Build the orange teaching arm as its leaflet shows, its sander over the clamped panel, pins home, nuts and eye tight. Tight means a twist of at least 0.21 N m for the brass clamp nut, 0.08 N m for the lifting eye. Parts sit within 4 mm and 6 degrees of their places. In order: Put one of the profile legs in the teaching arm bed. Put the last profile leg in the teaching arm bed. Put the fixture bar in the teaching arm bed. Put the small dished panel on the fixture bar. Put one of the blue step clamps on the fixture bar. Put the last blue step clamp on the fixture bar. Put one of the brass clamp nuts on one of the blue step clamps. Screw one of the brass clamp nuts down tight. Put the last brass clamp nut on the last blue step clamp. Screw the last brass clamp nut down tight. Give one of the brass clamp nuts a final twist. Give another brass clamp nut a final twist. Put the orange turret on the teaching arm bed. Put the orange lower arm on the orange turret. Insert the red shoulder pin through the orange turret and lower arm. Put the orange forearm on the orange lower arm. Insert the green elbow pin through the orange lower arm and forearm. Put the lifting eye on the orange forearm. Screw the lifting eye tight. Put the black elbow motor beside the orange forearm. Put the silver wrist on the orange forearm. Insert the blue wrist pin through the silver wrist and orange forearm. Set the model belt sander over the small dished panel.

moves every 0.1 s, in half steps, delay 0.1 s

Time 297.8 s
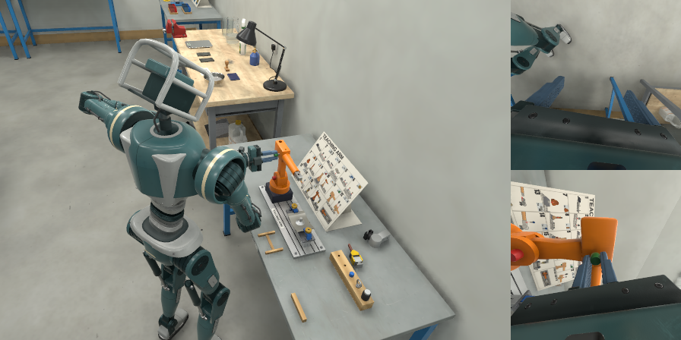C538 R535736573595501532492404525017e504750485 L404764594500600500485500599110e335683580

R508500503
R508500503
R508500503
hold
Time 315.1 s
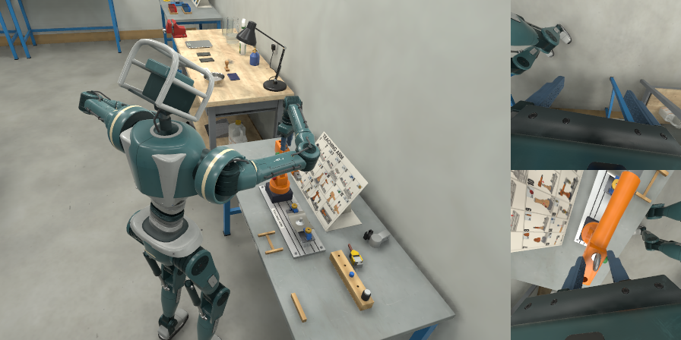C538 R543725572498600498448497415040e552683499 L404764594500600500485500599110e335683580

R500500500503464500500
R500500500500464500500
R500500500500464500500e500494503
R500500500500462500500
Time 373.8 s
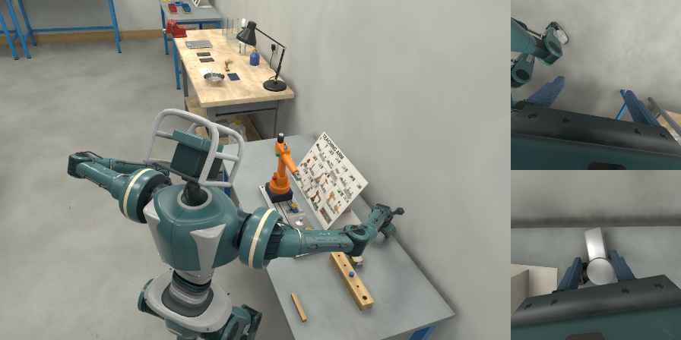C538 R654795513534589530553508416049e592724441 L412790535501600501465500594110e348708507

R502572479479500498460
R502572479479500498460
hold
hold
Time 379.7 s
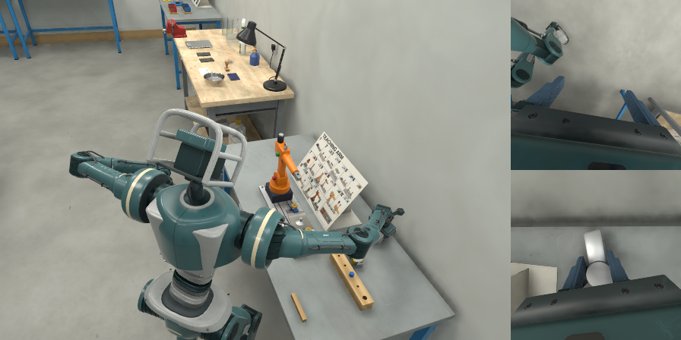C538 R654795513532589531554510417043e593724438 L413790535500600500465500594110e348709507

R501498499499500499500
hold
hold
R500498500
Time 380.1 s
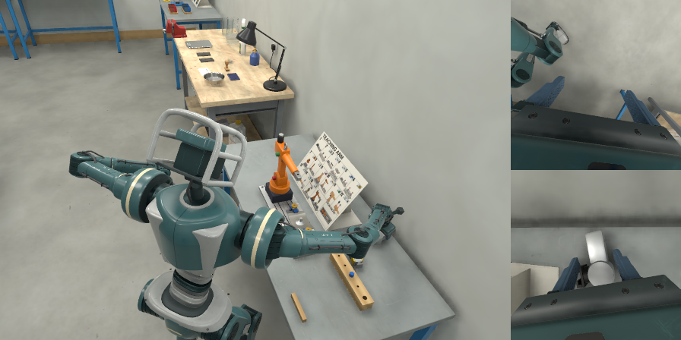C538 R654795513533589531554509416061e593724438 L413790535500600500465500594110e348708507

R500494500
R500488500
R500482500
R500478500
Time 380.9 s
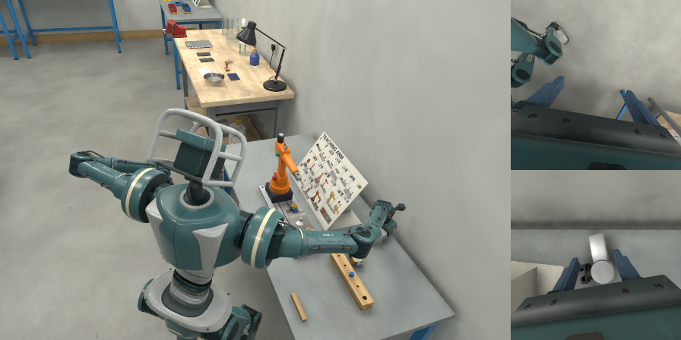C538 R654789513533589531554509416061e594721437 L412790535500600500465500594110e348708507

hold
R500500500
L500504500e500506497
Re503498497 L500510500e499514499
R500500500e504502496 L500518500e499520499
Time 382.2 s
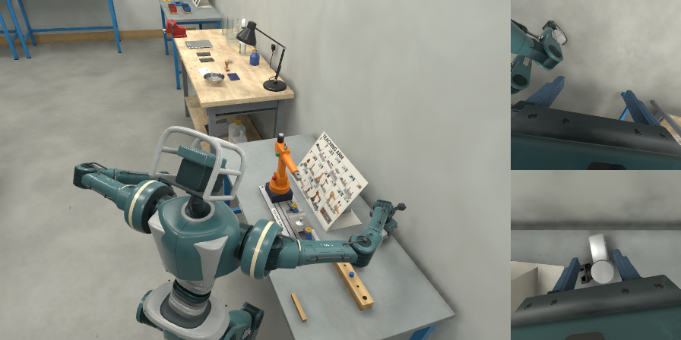C538 R654789513533589531554509416061e595728434 L413805535500600500465500594110e348722507

R500500500e503528494 L500540500e499542499
Re502526496 L500536503e499538499
R500502500e501522499 L500530500e499532499
Re501516499 L499524499e500524500
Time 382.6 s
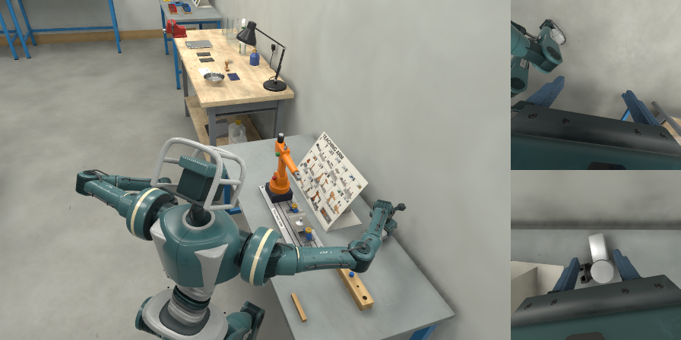C538 R654789513533589531554509416061e596734433 L413813535500600500465500594110e348731507

L499520499e501520499
R500502500 L500514500e500514500
hold
hold
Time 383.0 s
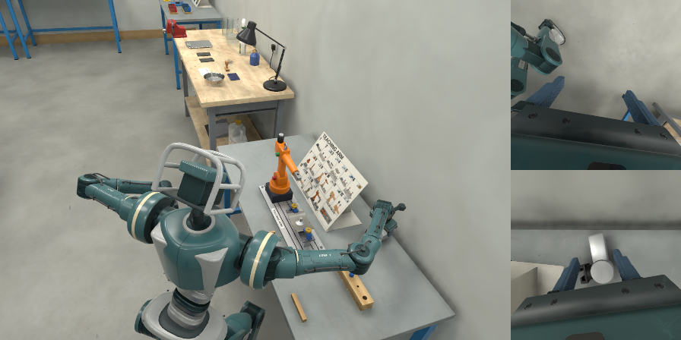C538 R654789513533589531554509416061e596737432 L412816535500600500465500594110e348735507

hold
R506506503497502500490
R511510506493502498500
R518514510489502497500
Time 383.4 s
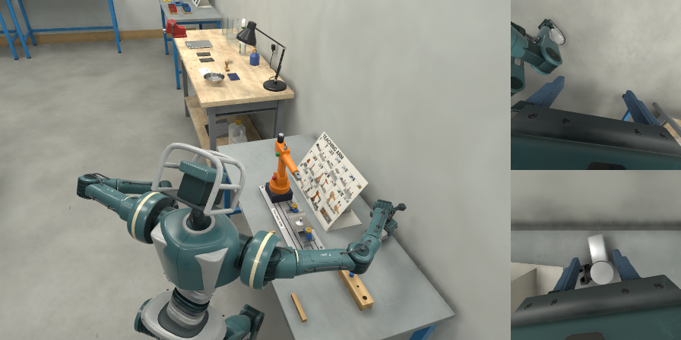C538 R655790514534589530554508416055e596737433 L412816535500600500465500594110e348735507

R522514509487502495500
R518512508492502497500
R513508505494502497500
R506504503
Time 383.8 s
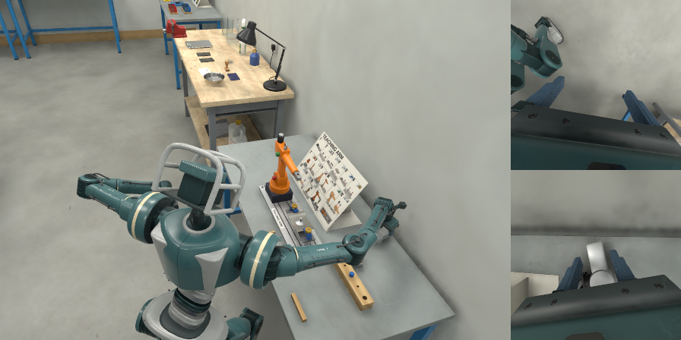C538 R659792515536590523553501415051e594738442 L412816535500600500465500594110e348735507

hold
hold
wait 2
R500504500
R501508501
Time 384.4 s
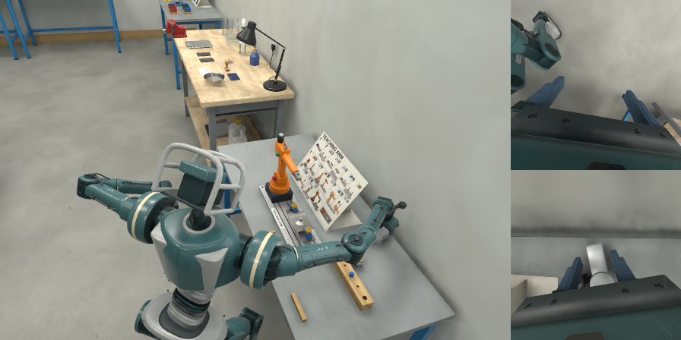C538 R659792516537590522552499415051e594738444 L412816535500600500465500594110e348735507

R501512501
R500512500
R501512499
R501512499
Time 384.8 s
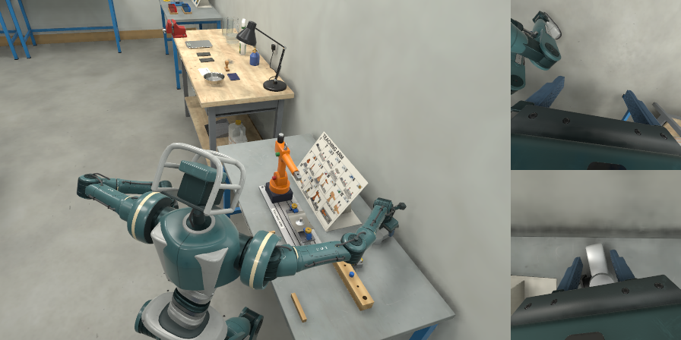C538 R659795516537590522552499415051e593739444 L412816535500600500465500594110e348735507

R500512500
R499512501
R501512501
R501512501500498500500
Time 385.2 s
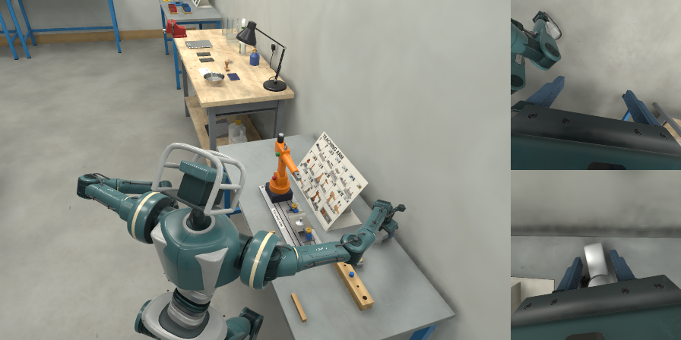C538 R659797516537590522552499415051e593740445 L412816535500600500465500594110e348735507

R500512500
R500512500
R500512500
R500512500
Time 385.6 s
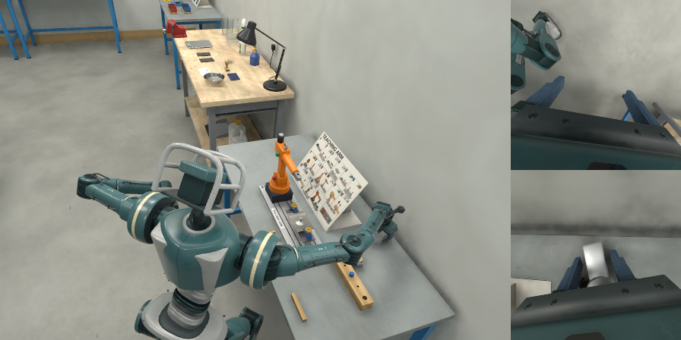C538 R660799516537590522553499415051e593741445 L412816535500600500465500594110e348735507

R500512500
R500512500
R500512500
R500512500
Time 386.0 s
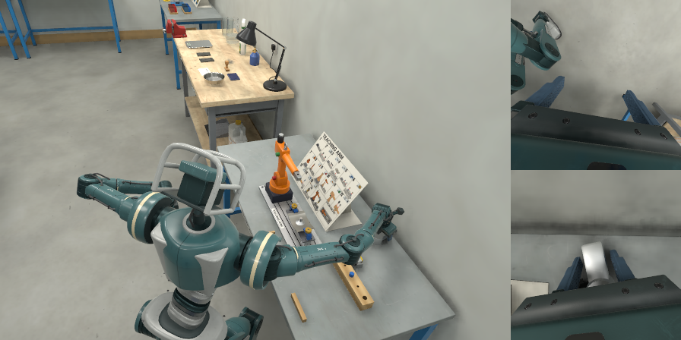C538 R660802516537590522553499415051e592742446 L412816535500600500465500594110e348735507

R501512501
R501508501
R503502500
hold
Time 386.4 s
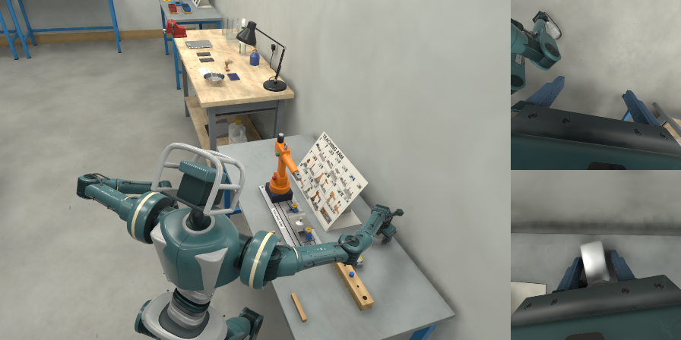C538 R660803516536590523553500415051e592743446 L412816535500600500465500594110e348735507

R503500500500500500460
R500500500500500500460
R500500500500500500460
R500500500500500500461
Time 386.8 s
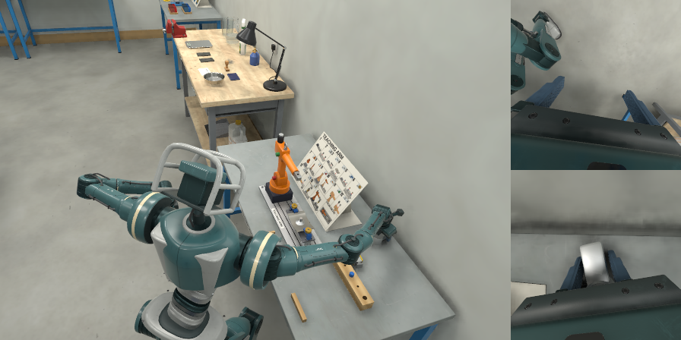C538 R660803516536590522553500415039e592743446 L412816535500600500465500594110e348735507

hold
hold
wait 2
R497488500
R490474498
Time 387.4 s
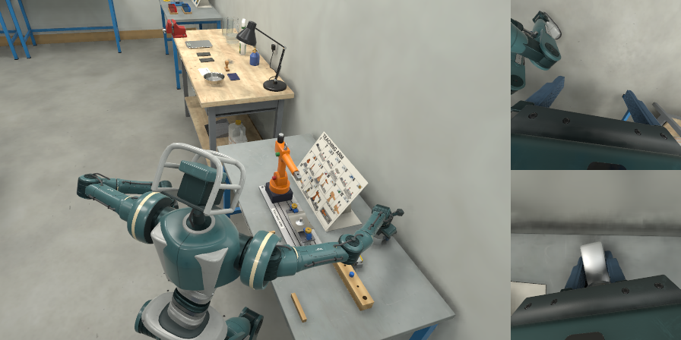C538 R660803516536590522553500415034e592742446 L412816535500600500465500594110e348735507

R473462492
R454460486
R429462477
R410464472
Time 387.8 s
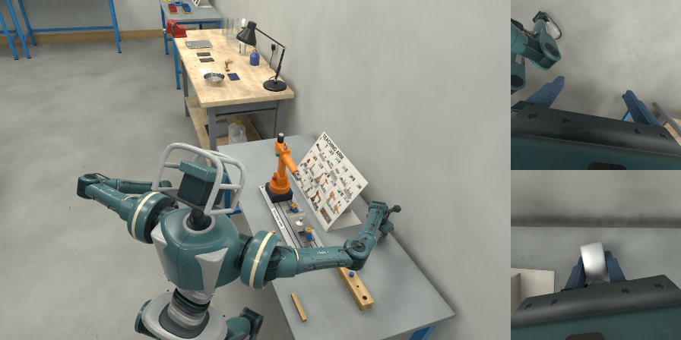C538 R653796514537590523553499415034e595740439 L412816535500600500465500594110e348735507

R398468467
R392474467
R386476464
R388478466500500503500
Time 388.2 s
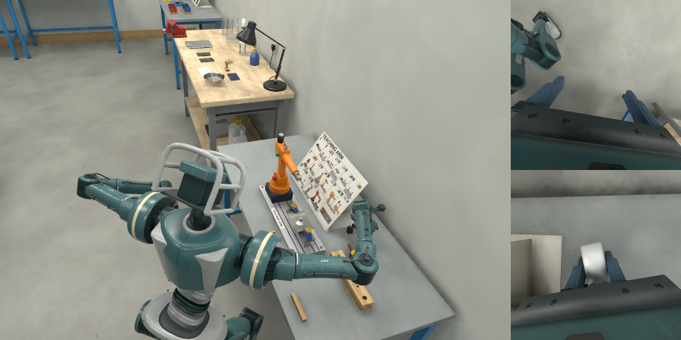C538 R632790507537590523553499415034e597736422 L412816535500600500465500594110e348735507

R400480470e500482462
R416484475e498488474
R440488483e499494484
R459494489
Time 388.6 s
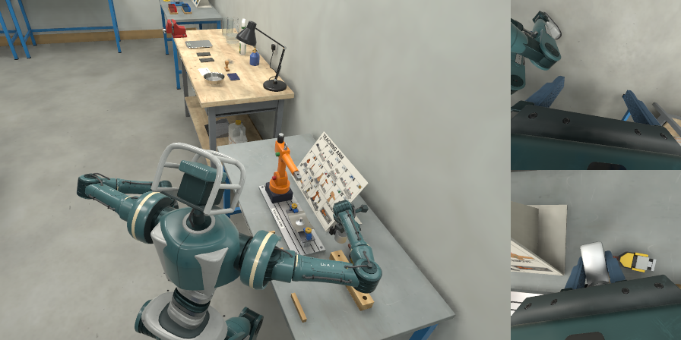C538 R611785501537590523553500415034e597734413 L412816535500600500465500594110e348735507

R480496494
hold
hold
hold
R499498501 L500498500
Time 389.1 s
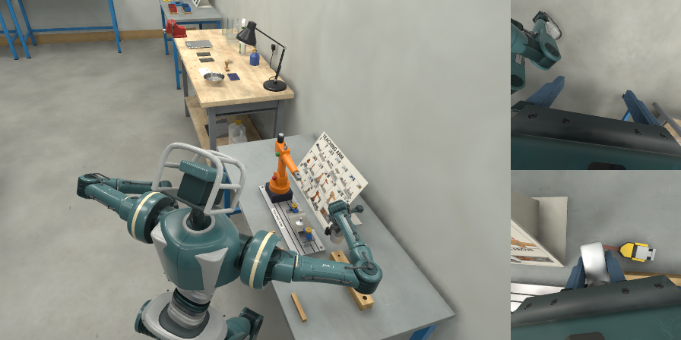C538 R609785500536590522553500415034e596733413 L412816535500600500465500594110e348735507

R499490501e500490500 L500490500e500492500
R500478500e500478500 L500478500e500480500
R500466500e500466500 L500468500e500466500
R500458500e500460500 L500460500e500458500
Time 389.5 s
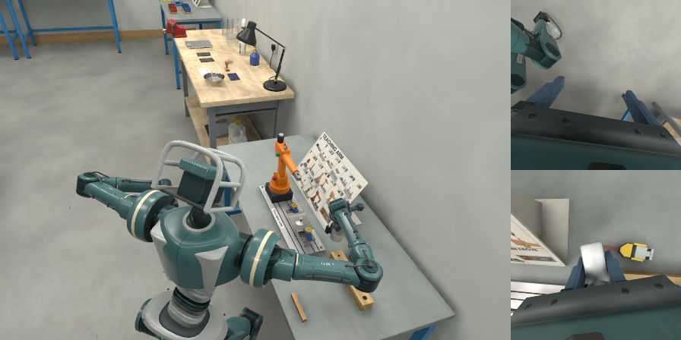C538 R609782500536590523553500415034e597731413 L413813535500600500465500594110e348733507

R500450500e500454500 L500450500e499454499
R500446500e500454500 L500446500e497454497
R500448500e500456500 L500450500e499456499
R499454499e500456500 L500456500e500456500
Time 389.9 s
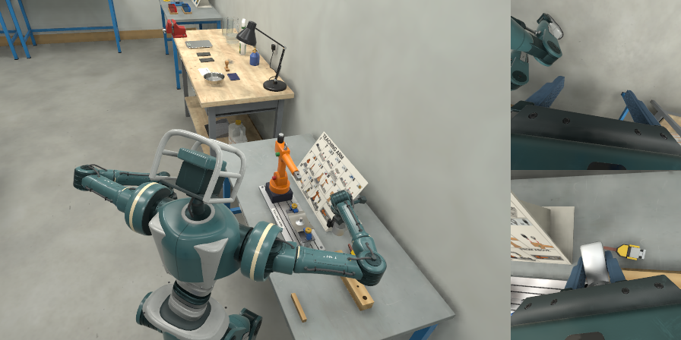C538 R609771500536590523553500415034e597722413 L413802535500600500465500594110e348724507

R499458499e500456500 L500458500e500456500
R500456500e500456500 L500456500e500456500
R500456500e500456500 L500456500e500456500
R500458500e500456500 L500460500e500456500
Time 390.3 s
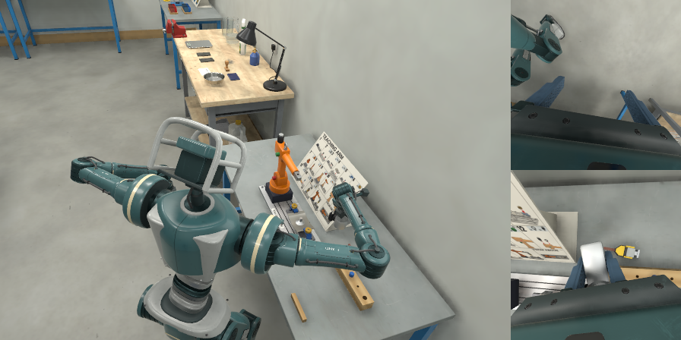C538 R609762500536590523553500415034e597713413 L413793535500600500465500594110e348715507

R500454500e500454500 L500456500e500454500
R500452500e500454500 L500452500e500454500
R500454500e500454500 L500452500e500454500
R500456500e500454500 L500456500e500456500
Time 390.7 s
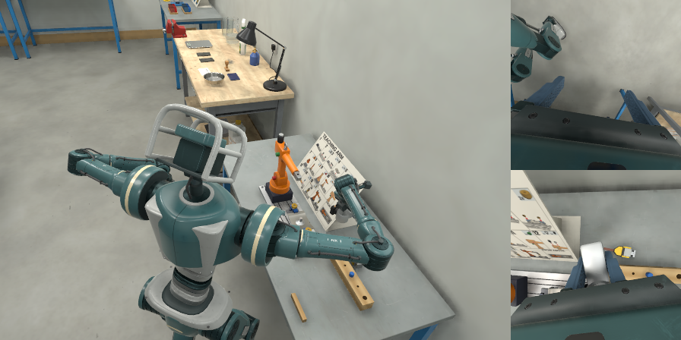C538 R609752500536590523553500415034e597704413 L413784535500600500465500594110e348705507

R500456500e500456500 L500456500e500456500
R500454500e500456500 L500456500e500456500
R500458500e500456500 L500458500e500456500
R500456500e500456500 L500458500e500456500
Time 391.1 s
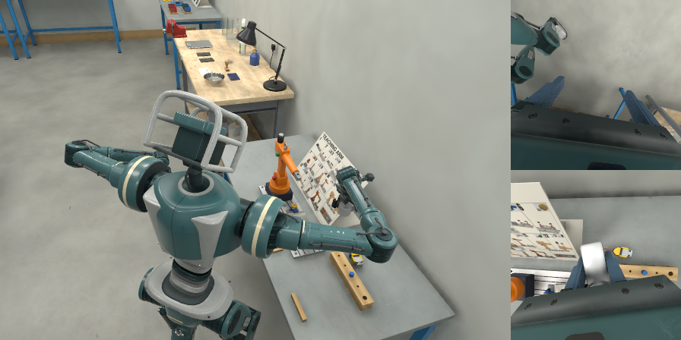C538 R609743500536590523553500415034e597694413 L413774535500600500465500594110e348696507

R500456500e500456500 L500456500e501454501
R500460500e500454500 L500462500e501454501
R500472500e500460500 L500472500e503462503
R500482500e500476500 L500484500e500478503
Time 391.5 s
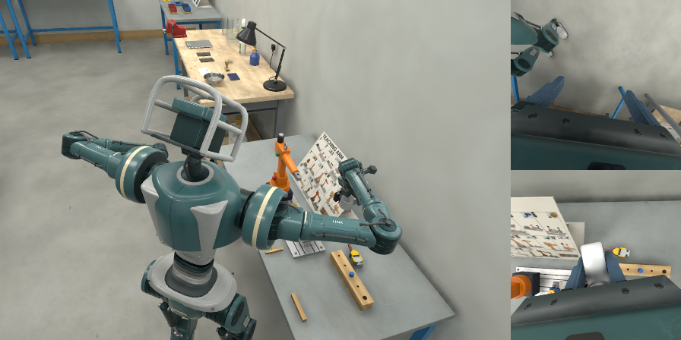C538 R609735500536590523553500415034e597685413 L413766535500600500465500594110e348686507

hold
hold
hold
hold
hold
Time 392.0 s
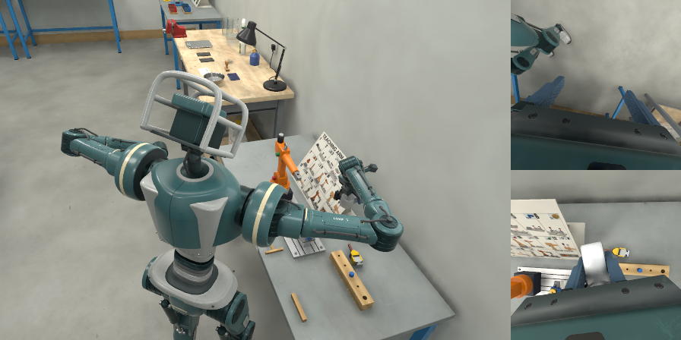C538 R609733500536590522553500415034e597682413 L413765535500600500465500594110e348684507

B500500498
B500499486
B500496468
L500498500 B499494452
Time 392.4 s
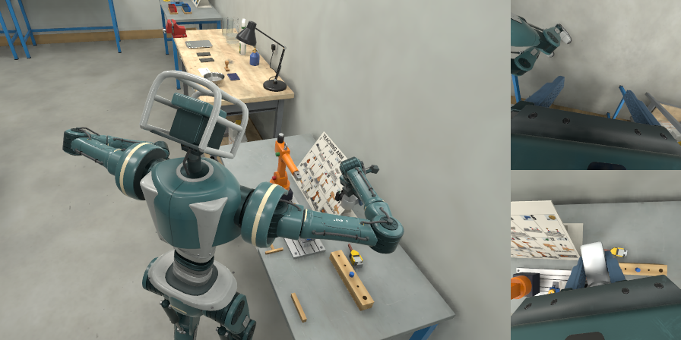C538 R610733496537590521551500414034e596682411 L415765536500600500467500595110e349684509

B499493445
B499494448
B499495459
B499497478
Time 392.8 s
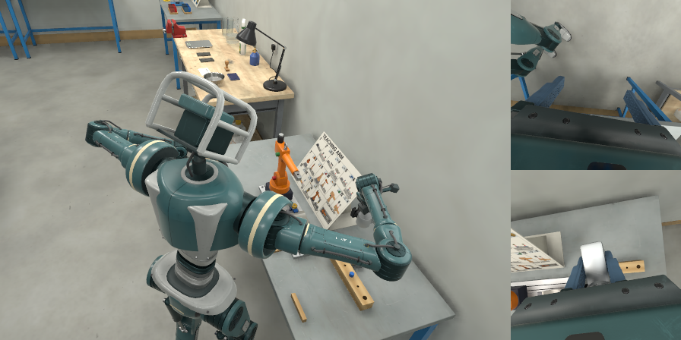C538 R621733472540590516538500407034e594682390 L434764541500600500482500598110e363684523

L500500500
hold
hold
hold
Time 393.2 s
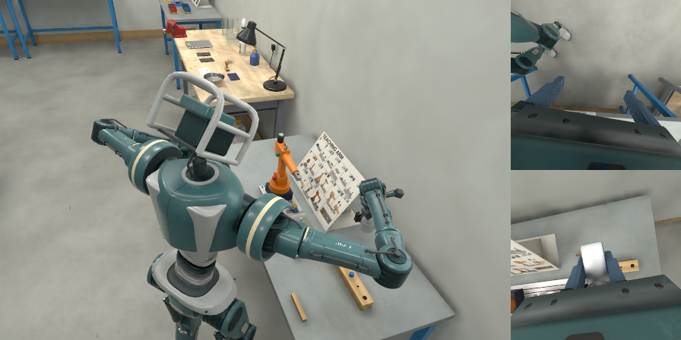C538 R622733468540590515536500407034e593682384 L436765541500600500484500599110e368684526

hold
R486502511500498497500
R470504523500492494500
R455506537499476487500
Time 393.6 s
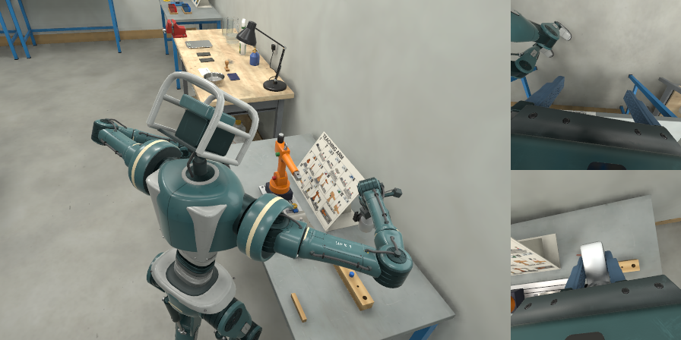C538 R620734469541590516537499407034e593682385 L436765541500600500484500599110e368684526

R449504545499462476500
R445504549498452466500
R442504552495448460500
R440504553493448457500
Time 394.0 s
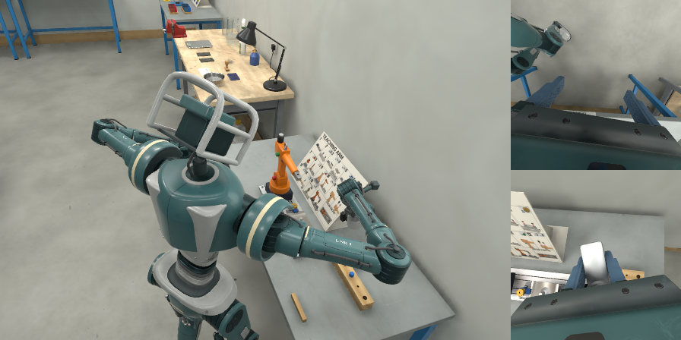C538 R608735480553580529563486424034e594685390 L436765541500600500484500599110e368684526

R440504553491450456500
R442504552490454452500
R442504552487456449500e507518562
R440502553486458447500
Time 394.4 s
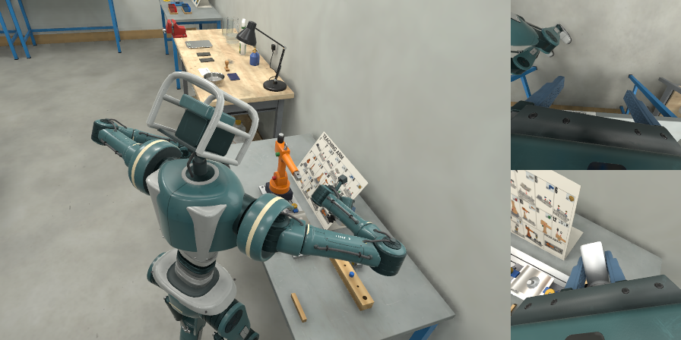C538 R596736491565562545576457451034e596689401 L436765541500600500484500599110e368684526

R442500552487462446500
R441500551486466444500
R438500551483468442500
R439502552482472440500
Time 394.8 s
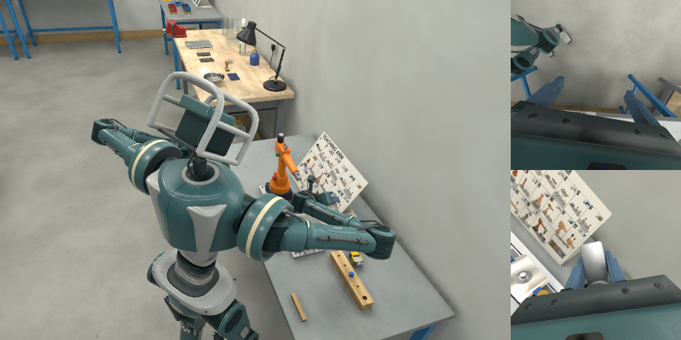C538 R585736501571542556564428473034e595693414 L436764541500600500484500599110e368684526

R441502551482474440500
R441500551482478440500
R442498552483482439500e460508601
R443500554485488443500
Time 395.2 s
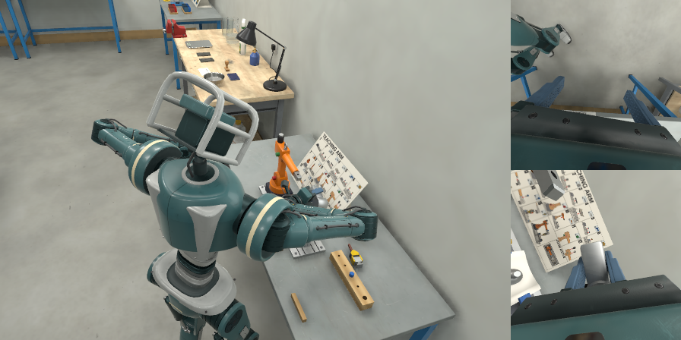C538 R572736511574518565529405493034e590697433 L436765541500600500484500599110e368684526

R446500554486492453500
R458500545491496470500
R474500533496498487500
R488502519
